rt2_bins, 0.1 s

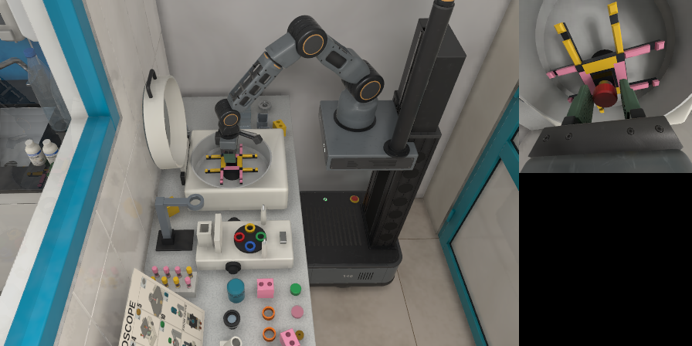R 518 162 132, 0 0 -100, 6 100 0, 44. Base. Camera 417 1229 1228, 0 -67 -75, -100 0 0

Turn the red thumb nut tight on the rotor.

0 128 128 127 129 128 133 245 128 128 128
